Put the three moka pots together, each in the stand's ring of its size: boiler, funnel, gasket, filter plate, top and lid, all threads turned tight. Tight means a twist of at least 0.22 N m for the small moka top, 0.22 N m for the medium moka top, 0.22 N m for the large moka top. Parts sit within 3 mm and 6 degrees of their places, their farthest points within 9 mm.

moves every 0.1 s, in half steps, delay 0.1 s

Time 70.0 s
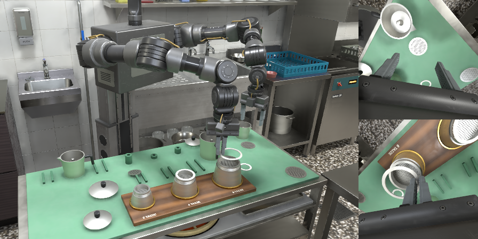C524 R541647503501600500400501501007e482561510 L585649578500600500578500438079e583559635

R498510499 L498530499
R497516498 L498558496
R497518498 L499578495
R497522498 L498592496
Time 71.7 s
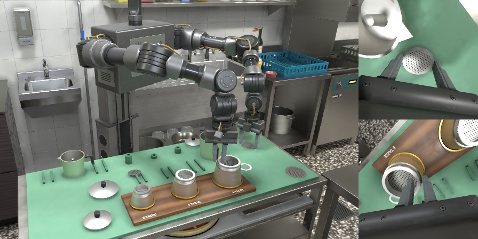C524 R540654503500600500400500501019e482565509 L584678577501600500578499437065e582578631

R483470536500500500540 L500442500500534500500
R471468562500500500540e477464484 L505416503502554501500
R460474588500500500529e474458485 L517400510500574500500
R451486603e481470489 L532402521500582500500
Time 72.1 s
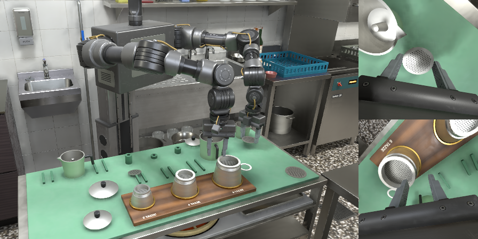C524 R537649511501600500400501501058e478559507 L585666577500600500559500419065e582566632

R447498613e490486494 L552416533500584500500
R452506613e499488502 L563434539502576501500
R453514607e509488512 L559458535502560501500
R456516597e516494516 L542474523500540500500e506490525
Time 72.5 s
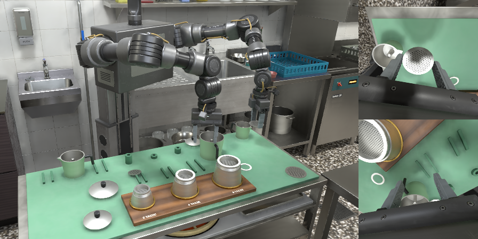C524 R527648532501600499400501501065e477556507 L595651584500600500509500400065e583554639

R464516576e517502515 L522488513500520500500e505502515
R476510553 L507494504500508500500e505506508
R486506527
hold
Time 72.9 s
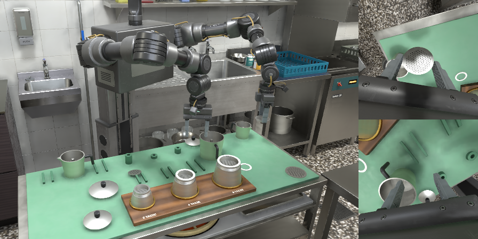C524 R521651546500600500400500501065e479556509 L599648586500600500496500400065e584554641

hold
hold
hold
B500500498
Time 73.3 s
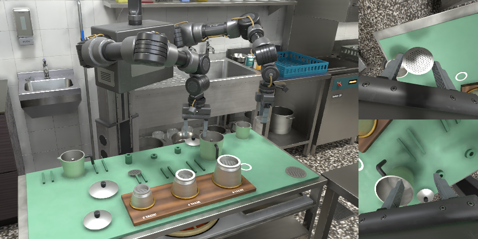C524 R521651546500600500400500501065e479556509 L599648586500600500496500400065e584554641

B500500490
B500500478
R498500496 L498500496 B500500466
B500500455
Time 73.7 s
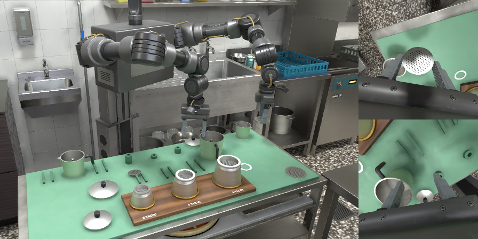C524 R517651544500600500400500505065e473556507 L597648580500600500492500400065e584554633

L496498495 B500500446
R497500498 L498498496 B500500438
B500500431
B500500426
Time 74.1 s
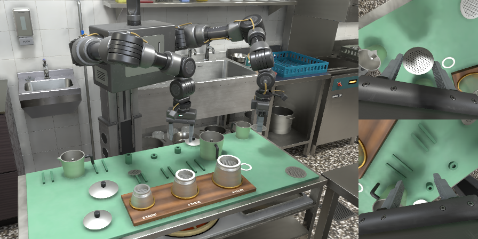C524 R501651532500600500402500521065e450556504 L586648555500600500476500403065e581554608

B500500420
B500500417
B500500417
L497498501 B500500417
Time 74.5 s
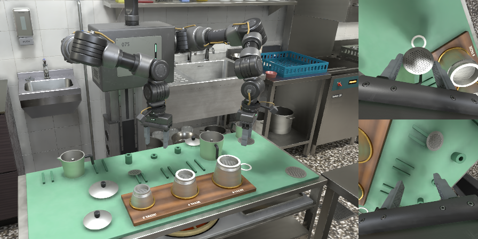C524 R476651521500600500410500543065e419556505 L564648525500600500454500411065e571554577

B500500420
B500500424
B500500430
L502500501 B500500438
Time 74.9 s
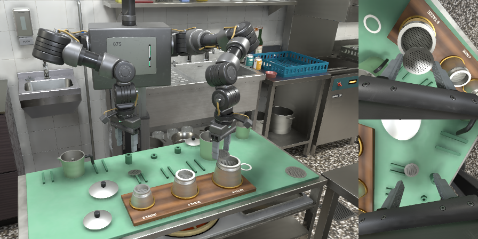C524 R449651517500600500422500562065e391556514 L535648500500600500435500424065e555554550

B500500447
L503500502 B500500455
B500500467
L503500502 B500500478
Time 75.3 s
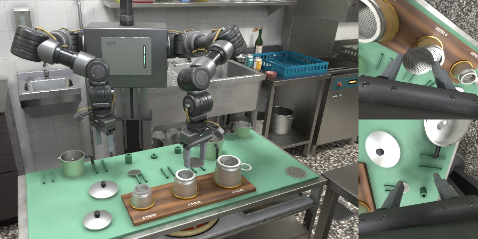C524 R431651517500600500432500573065e375556522 L514648488500600500425500434065e543554536

R504500500 B500500490
L505500503
hold
hold
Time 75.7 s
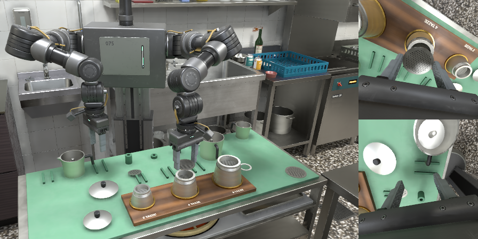C524 R428651517500600500434500575065e373556523 L510648486500600500423500436065e541554534

hold
hold
L498508496
L498520492
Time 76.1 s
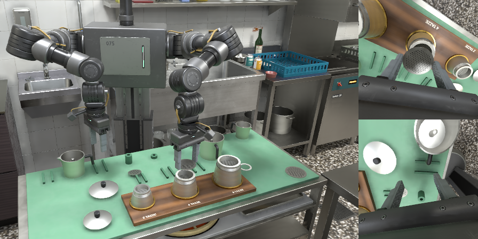C524 R429651517500600500434500575065e374556523 L511648486500600500423500436065e541555534

L497534489
L497540489
L497534494
L498520496498500499513
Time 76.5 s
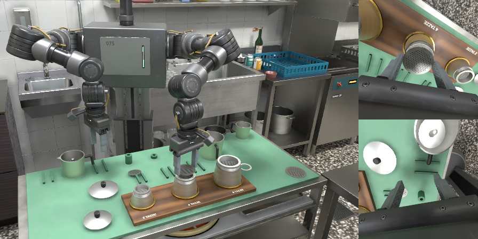C524 R429651517500600500434500575065e374556523 L510655484500600500423500436065e539560532

L498506499
hold
hold
hold
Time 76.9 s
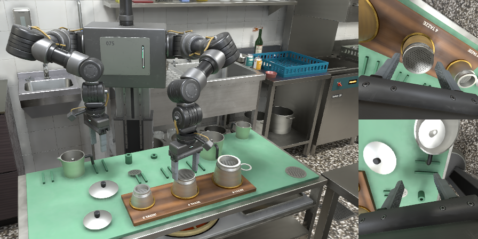C524 R429651517500600500434500575065e374556523 L510656484500600500423500436078e539560532

L503492502500498500500
L510482506500492500500
L527470518500482500500
L546464532500474500460
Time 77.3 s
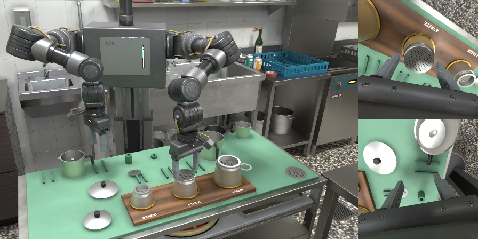C524 R429651517500600500434500575065e374556523 L511654485500600500425500433078e542558533

L572468547500466500460
L587476556502462501460
L597488564502460501460e594490558
L597494564500458500460
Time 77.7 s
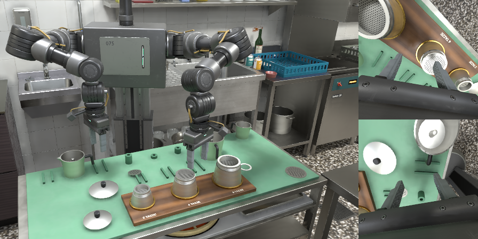C524 R429651517500600500434500575065e374556523 L525649494500600500442500418054e558555543

L599498568500458500472
L598498565500458500500
L598498565502460501500
L597500564501460498500
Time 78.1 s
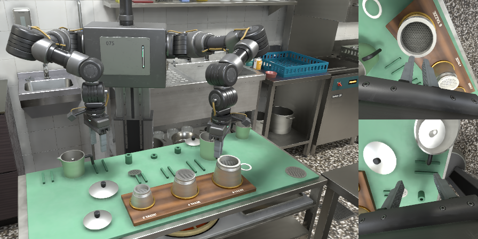C524 R429651517500600500434500575065e374556523 L544648507500600499468499405019e576557557

L595504563501460498500e565508578
L592512561501460498500e557510576
L582528553500460500500
L569548545500460500500
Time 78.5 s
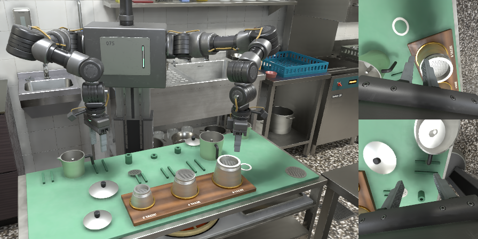C524 R429651517500600500434500575065e374556523 L563650519500600500494500400019e588559572

L552570533500460500500
L539580525502464501500
L523570516500472500500e508546507
L513548510500482500500e506538506
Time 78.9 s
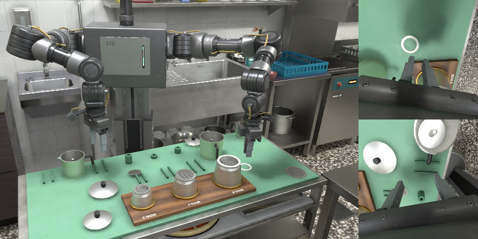C524 R429651517500600500434500575065e374556523 L572663525499600500519500402019e592568576

L504524505
L502508501500496500500
hold
hold
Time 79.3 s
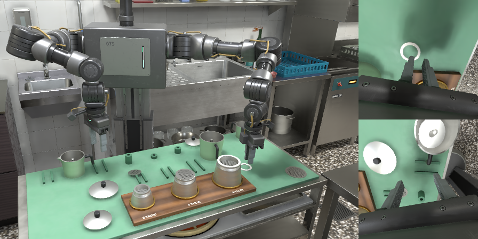C524 R429651517500600500434500575065e374556523 L574668526500600500526500403019e592571577

hold
hold
L500512500
L500528500
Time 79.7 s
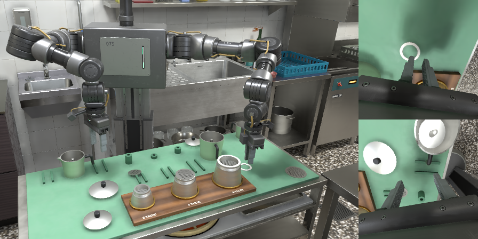C524 R429651517500600500434500575065e374556523 L574668526500600500526500403019e592571576

L500546500
L500552500498502499500
L500540500
L500522500
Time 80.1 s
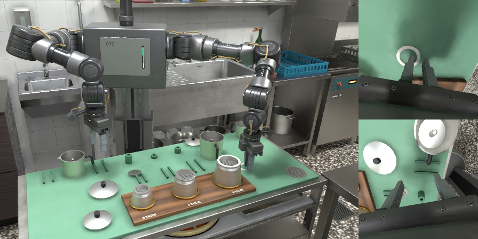C524 R429651517500600500434500575065e374556523 L574677526500600500525500403019e591575575

L500506500500500500500
L499502502
hold
L500500500500500500488
L500500500
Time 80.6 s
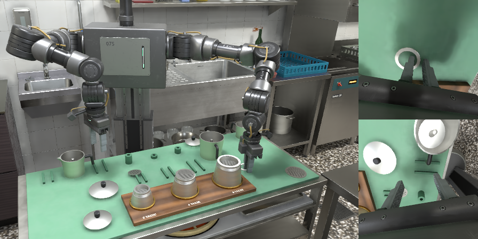C524 R429651517500600500434500575065e374556523 L574678526500600500525500403019e591576574

hold
hold
L500498500
L498490499500498500500
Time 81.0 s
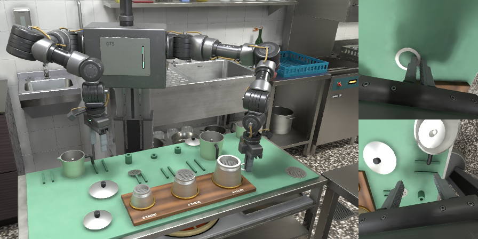C524 R429651517500600500434500575065e374556523 L574678526500600500525500403008e591576574

L498474499500494500497
L495446497500486500500
L490420494500478500500e504460509
L475402487500470500500
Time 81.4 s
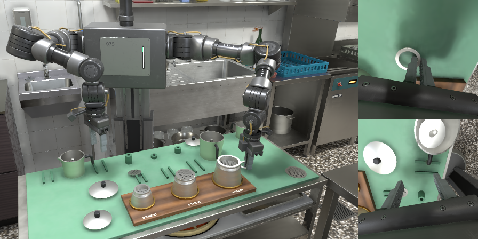C524 R429651517500600500434500575065e374556523 L573672525500600500531500405008e592572576

L463398480501464498500
L447410468501462498500
L432426458500462500500e466454455
L415454447502462501500e449456433
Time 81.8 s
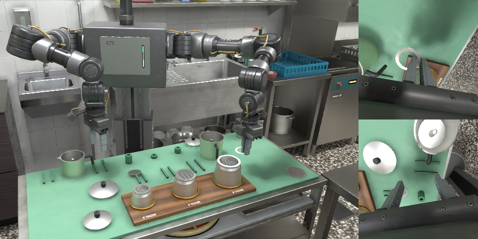C524 R429651517500600500434500575065e374556523 L565653521501600499552499415008e588563571

L407476445502462501500e439470422
L400490441500462500500e432484418
L398496437500462500500
L396500436499462502500
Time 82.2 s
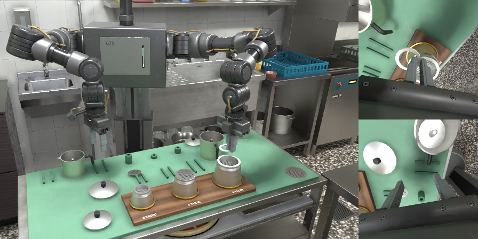C524 R429651517500600500434500575065e374556523 L547648510501600500572499431008e575559556

L397502439499462502500e415496424
L397502439500462500500e409488430
L398502437500464500500e403492433
L396502436500462500500e402508437
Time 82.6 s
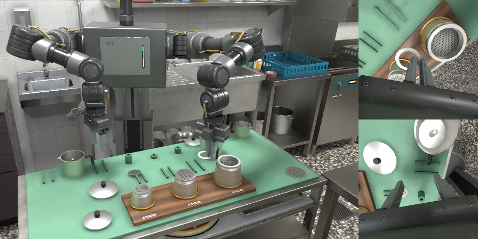C524 R429651517500600500434500575065e374556523 L527649498500600500587500451008e558558542

L397506439500462500500e401516444
L397508439497462501500e396520448
L398510437497464501500e392522455
L398508437497464501500e378522458
